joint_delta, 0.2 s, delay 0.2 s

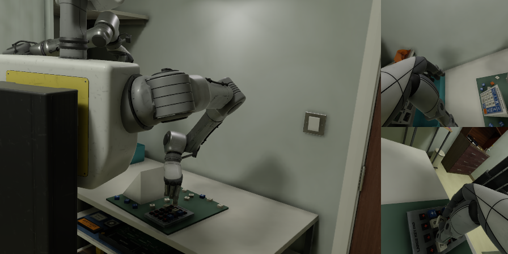R joints 86 26 -121 70 -51 78 22, 516 -109 69, 0 1 -100, -94 -35 -1, 4, tips 17 36 123, 19 66 124, 7 48 70, -11 45 62. L joints 80 60 -46 128 71 -102 79, 591 160 493, 0 0 -100, -100 0 0, 104, tips 9 10 133, 25 -112 135, 6 -113 135, -11 -113 131. Torso joints 831. Base. Camera -667 -537 621, 93 30 -20, 32 -94 7

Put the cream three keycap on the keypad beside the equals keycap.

R554431463603366485388496t501506498i501495498m500500500r500499500 L501499500499501500500500 T499
